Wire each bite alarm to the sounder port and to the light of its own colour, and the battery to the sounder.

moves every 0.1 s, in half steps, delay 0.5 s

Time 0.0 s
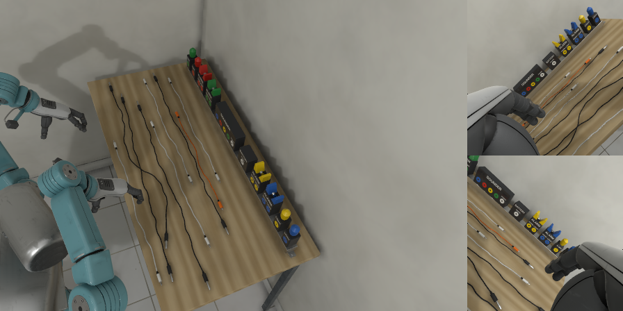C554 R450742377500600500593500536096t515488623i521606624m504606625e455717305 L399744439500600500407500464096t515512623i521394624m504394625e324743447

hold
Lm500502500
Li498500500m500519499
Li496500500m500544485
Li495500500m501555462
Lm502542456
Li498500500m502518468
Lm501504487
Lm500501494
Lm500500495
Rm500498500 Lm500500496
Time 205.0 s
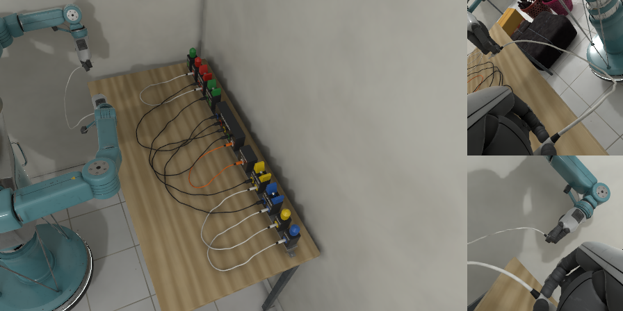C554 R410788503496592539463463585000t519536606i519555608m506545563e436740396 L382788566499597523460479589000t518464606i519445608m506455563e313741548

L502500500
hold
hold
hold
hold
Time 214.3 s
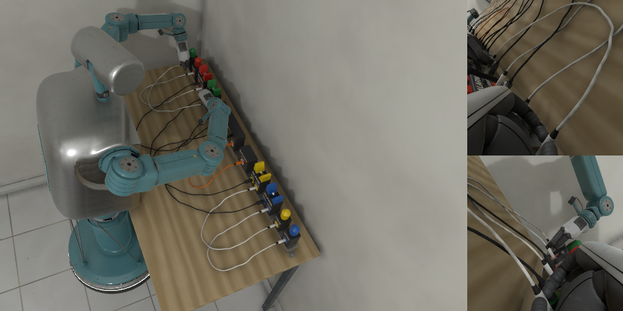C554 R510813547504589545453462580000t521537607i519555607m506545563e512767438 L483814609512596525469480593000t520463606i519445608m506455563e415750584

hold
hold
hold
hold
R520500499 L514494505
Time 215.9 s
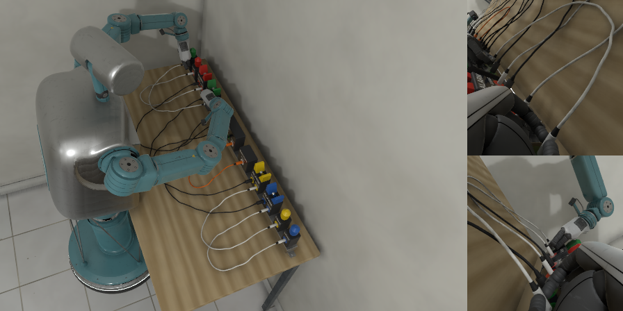C554 R512813547504589545452462579000t524538606i519555608m506545563e510768439 L484814610513596525470480593000t522462606i519444609m506455562e417750584

Rt500499500i500501500
hold
Rt501499500i500502500
Rt500498500i499503500
Rt499495500i499506500m500499502
Rt496495499i499505499m500499505
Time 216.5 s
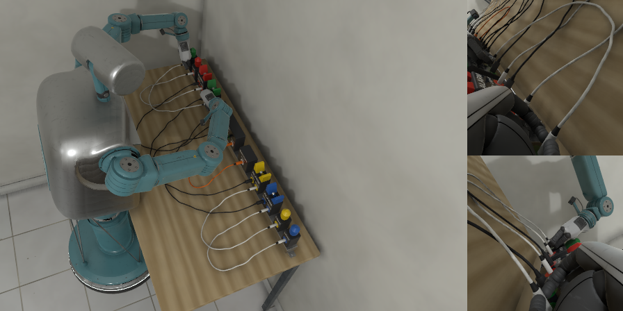C554 R512813547505589545453462580000t524537607i519555609m506545563e511768438 L484814610512596525470480593000t523462606i519444609m506455562e417750584

Rt495496499i500503499m500498507
Rt496500500m500499507
R502502500m500500506
R496504496t499502500
R490506495t499503500i500497500m500501503
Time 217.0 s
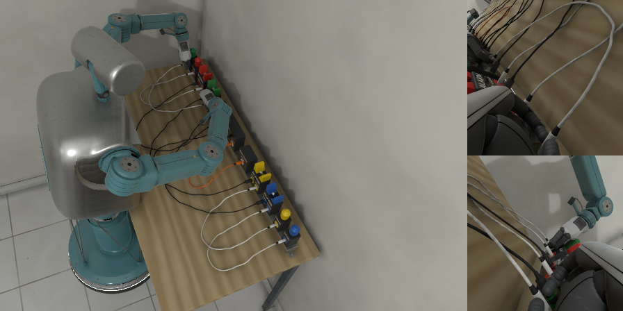C554 R511813547505589545453462580005t523533607i518560609m506544564e511768438 L484814610512596525470480593000t523462606i519444609m506455562e417750584

R492506496t499505500i500495500
Rm500500501
Rt500501500i501495500
Rt500497500i501495500
Rt500498499i500499499
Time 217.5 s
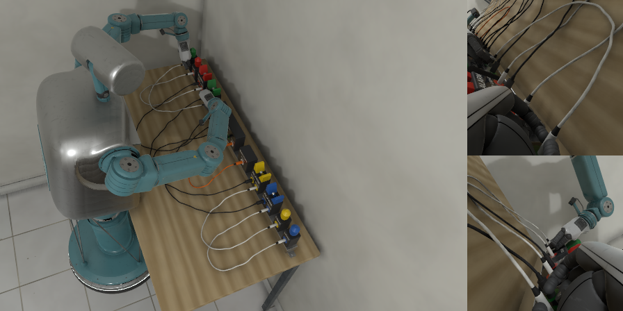C554 R510813546505589545453462580006t518532606i518562608m506543573e512768438 L484814610512596525470480593000t523462606i519444609m506455562e417750584

Rt500504497i500497497m500500498
Rt501510495i501493495m500500497
Rt501512494i502490494m500500497
Rm500500497
Rt501512494i502489494m500500497
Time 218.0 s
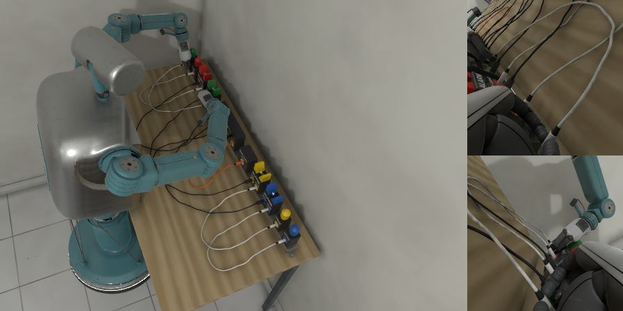C554 R509814546505589545454462580001t518533607i519556608m506544574e512768437 L484814610512596525470480593000t523462606i519444609m506455562e417750584

R502502502m500500497
Rm500500497
Rm500500497
hold
Rt501512494m500500497
hold
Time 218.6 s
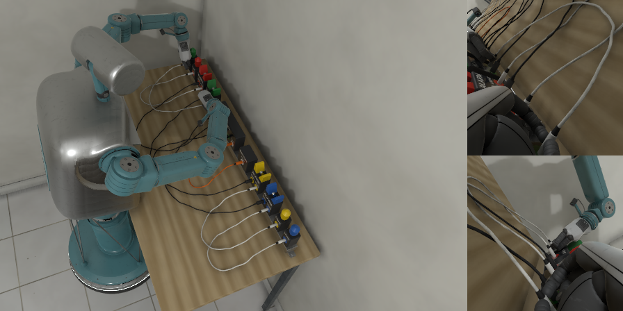C554 R509814546505589545454462580000t518536605i519555607m507544570e512768437 L484814610512596525470480593000t523462606i519444609m506455562e417750584

R500502500t502518489i501484489m500501498
R500500498t503523485i502480485
R500498498m500501499
R502498500t504524484i504479484
R506498502
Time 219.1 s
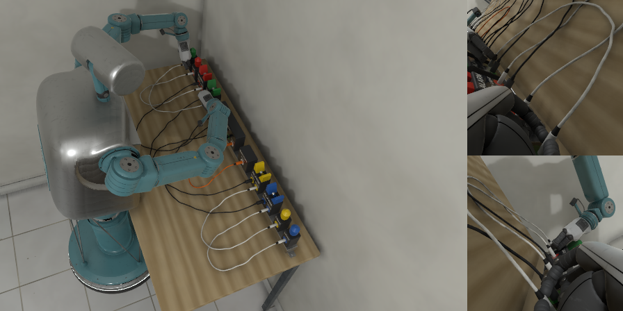C554 R509814546505589545454462580000t518536606i521554607m507544565e512768437 L484814610512596525470480593000t523462606i519444609m506455562e417750584

R510498501m500500499
R514498501
R518500501
R522500501
R524500501
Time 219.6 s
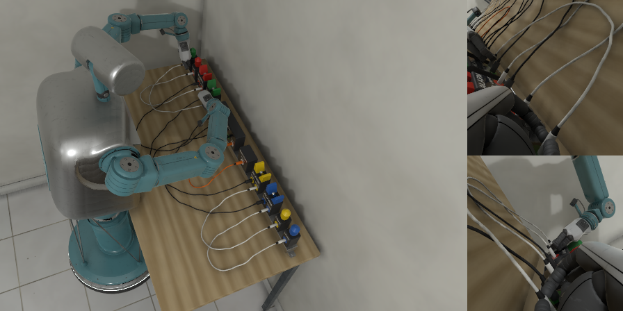C554 R509814546505589545454462580000t518536606i519554608m507545563e512768437 L484814610512596525470480593000t523462606i519444609m506455562e417750584

R526500500
hold
hold
hold
R524498501
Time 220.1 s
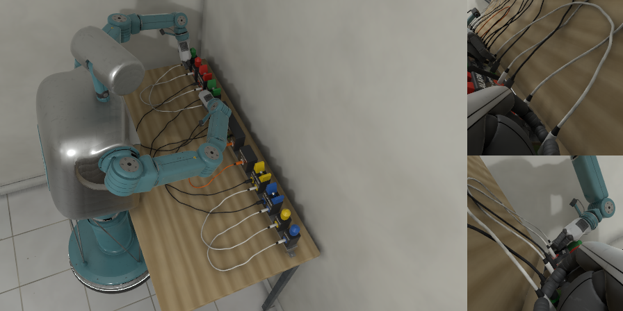C554 R510814546504589545453462580000t519537606i519555608m507545562e511769437 L484814610513596525470480593000t523462606i519444609m506455562e417750584

R526498500
R528498500
R530498500
hold
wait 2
R510500499 L506496502
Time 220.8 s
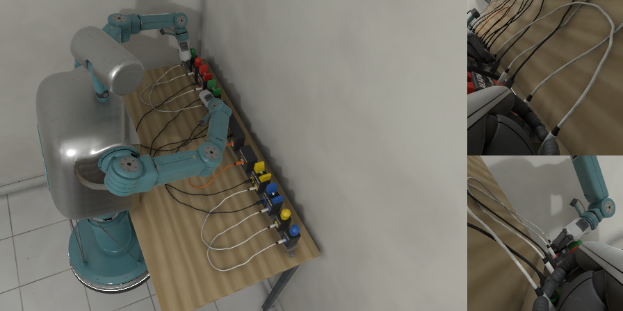C554 R510814546504589545453462580000t521538605i519555608m507545562e511769438 L484814610513596525470480593000t523462606i519444609m506455562e418750584

R496500498e510490491 L498500498
R494502498e508492494 L498500498
Re504496498
L500498498
hold
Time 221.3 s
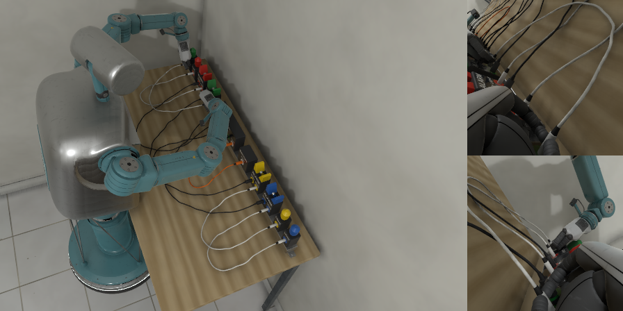C554 R511814546504589545453462580000t522538605i519555608m507545562e511769438 L484814610513596525470480593000t523462606i519444609m506455562e418750584

hold
Rt501517489i504482488 Lt499482488i504518487
Rt500506497i501493497 Lt500494496i502507496
Rt500499500i500500501 Lt500501500i500499500
Rt500499500i500501500 Lt500501500
Rt500499499i500502499 Lt500501500i499498500
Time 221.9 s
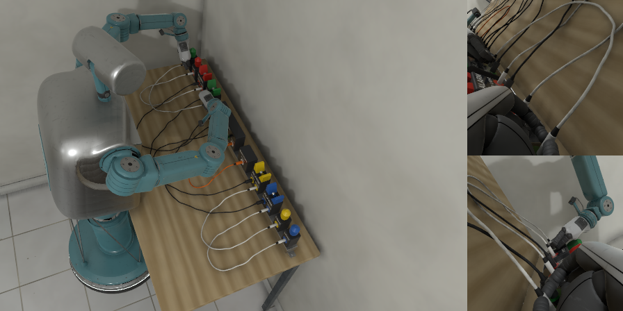C554 R510814546505589545454462580000t520538606i519555608m507545562e512768437 L484814610513596525469480593000t522462606i519444609m506455562e415750584

Rt501498500i500502499 Lt500502500i499498500
R500500500t500495501i499505499m500500502 Lt499505500i499494499m500501502
Ri499505499m500499506 Lt497506500m500501506
Rt499498500m500498507 Lt497503500i500497499m500500507
Rt498501500i500501500m500499507 Lt497500500m500500506
R500496498m500500506 L500498500i500501500m500500506
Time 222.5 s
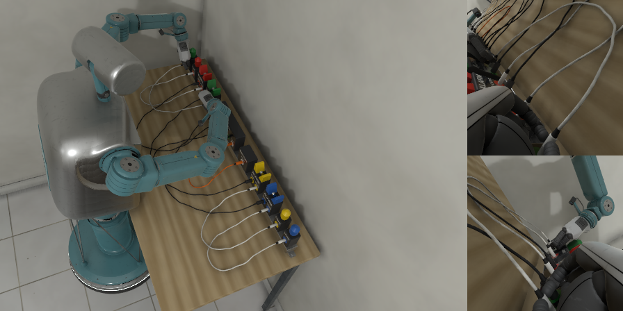C554 R510814546505589545454462580001t519535606i518557609m507545562e512768437 L484813609513596525469480593000t522464607i518442609m506455562e415750584

R498486492i500499500 L496486494
R491472484t500497500i500503500 L487470489t499503500i499497500
R477456479t499491500i499508500 L473456486t499509500i499492500m500500502
R461444478t498487501i498514500m500500501 L461444482t498513500i498487499
R449422481t498488501e529412484 L453424481t498511501i499488499
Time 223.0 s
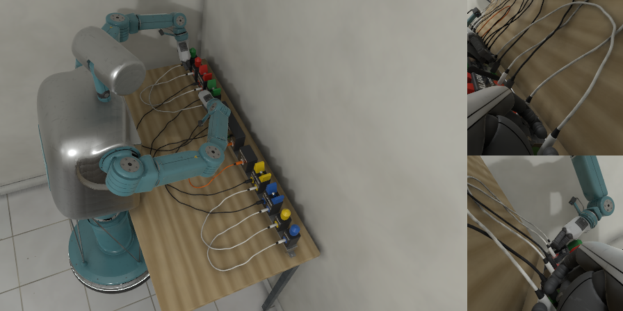C554 R510814546505589545454462580006t518532607i518562608m507543570e512768437 L484814609513596525469480593007t519469607i518437608m506456570e415750584

R445404481t498493500e523390489 L449404479t498507500
R453398485e514396493 L455398483
R463408490500498502500t500499499e506420496 L465410488t501502499
R476438495e500448500 L478440493t501501500
R486470499e498476502 L488470497
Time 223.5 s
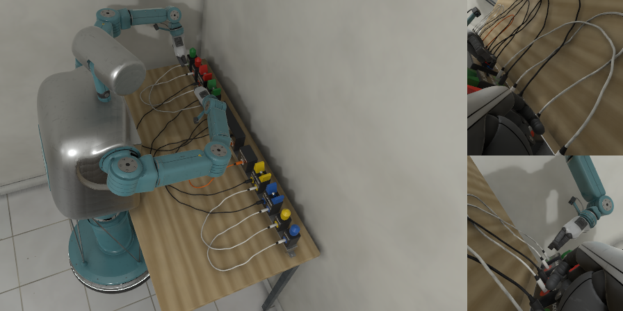C554 R504803542505589545454462580021t517522607i517573608m507543574e518759432 L477803606513596525469480593021t517478607i517428608m506456574e407747586

R492490500e500496498 L494490498
hold
R500500500
hold
hold
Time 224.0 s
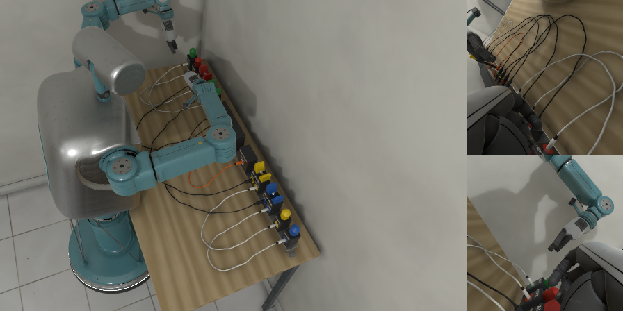C554 R494782539505589545453462580028t516517607i516577608m507543574e521736430 L468782602514596525469480593028t516483607i516423607m506456574e395740585

hold
hold
hold
hold
hold
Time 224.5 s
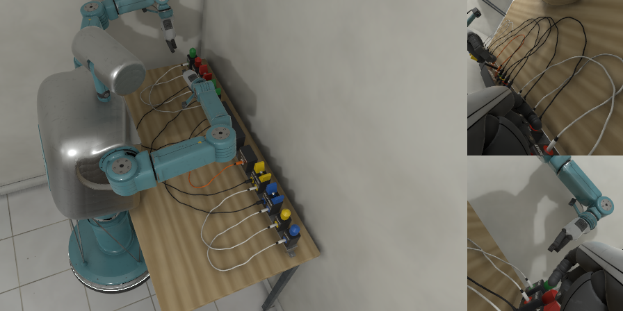C554 R493781539504589545453462579028t516517606i516577608m507543574e521735430 L468781602513596525469480593029t516483607i516423607m506456574e395740585

hold
hold
hold
hold
hold
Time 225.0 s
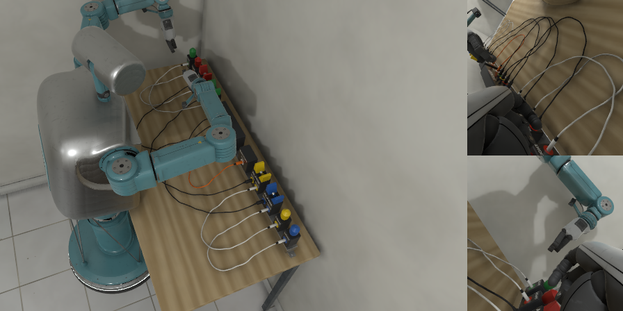C554 R493781539504589546453462579028t516517606i516577608m507543574e521736430 L468781602513596525469480593029t516483607i516423607m506456574e395740585

done
